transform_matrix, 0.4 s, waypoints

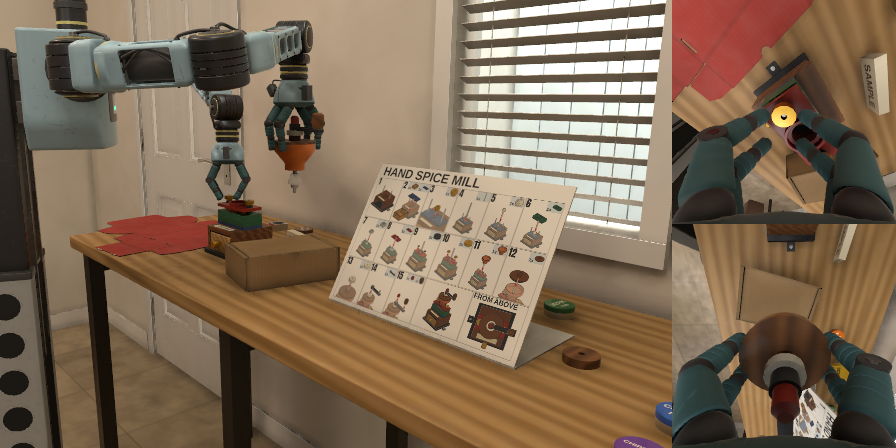R 490 -157 302, 0 0 -100, 92 39 0, 76, tips 19 -45 131, 19 47 131, -19 47 131, -19 -45 131. L 386 115 152, -2 -8 -100, 97 -24 0, 29, tips 19 23 131, 19 -23 131, -19 -22 131, -19 22 131. Base. Camera 158 -1412 406, 32 92 -21, 95 -32 1
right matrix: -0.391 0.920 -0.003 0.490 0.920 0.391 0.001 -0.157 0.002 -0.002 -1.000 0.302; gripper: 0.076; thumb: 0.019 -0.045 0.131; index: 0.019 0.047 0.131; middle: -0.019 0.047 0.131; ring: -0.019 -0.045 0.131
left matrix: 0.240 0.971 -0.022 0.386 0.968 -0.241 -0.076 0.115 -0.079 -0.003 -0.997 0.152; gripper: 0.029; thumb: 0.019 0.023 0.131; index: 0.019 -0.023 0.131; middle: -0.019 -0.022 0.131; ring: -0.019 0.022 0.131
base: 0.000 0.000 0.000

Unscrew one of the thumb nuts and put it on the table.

right matrix: -0.391 0.920 -0.001 0.490 0.920 0.391 -0.001 -0.157 0.000 -0.002 -1.000 0.303; gripper: 0.061; thumb: 0.019 -0.018 0.127; index: 0.022 0.003 0.122; middle: -0.016 0.004 0.122; ring: -0.016 -0.004 0.123
left matrix: 0.983 0.162 -0.085 0.371 0.162 -0.987 -0.011 0.130 -0.086 -0.003 -0.996 0.154; index: 0.019 -0.022 0.131; middle: -0.019 -0.023 0.131; ring: -0.019 0.023 0.131
